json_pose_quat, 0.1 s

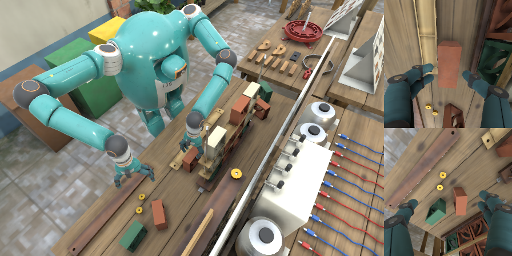R 401 -428 217, 9 -1 -100, 46 89 3, 118, tips 0 -69 146, 12 67 147, -12 67 147. L 414 -138 118, -2 -9 -100, 98 21 -4, 55, tips 0 37 145, 12 -36 146, -12 -36 146. Base. Camera 839 -498 1049, -46 40 -80, 68 73 -3
{"right": {"position": [0.401, -0.428, 0.217], "rotation": [0.045, 0.238, 0.970, 0.004], "gripper": 0.118, "thumb": [0.000, -0.069, 0.146], "index": [0.012, 0.067, 0.147], "middle": [-0.012, 0.067, 0.147]}, "left": {"position": [0.414, -0.138, 0.118], "rotation": [0.022, 0.628, 0.777, -0.041], "gripper": 0.055, "thumb": [0.000, 0.037, 0.145], "index": [0.012, -0.036, 0.146], "middle": [-0.012, -0.036, 0.146]}, "base": [0.000, 0.000, 0.000]}

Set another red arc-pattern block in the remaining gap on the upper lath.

{"left": {"position": [0.415, -0.139, 0.105], "rotation": [0.027, 0.625, 0.779, -0.037], "gripper": 0.056}}
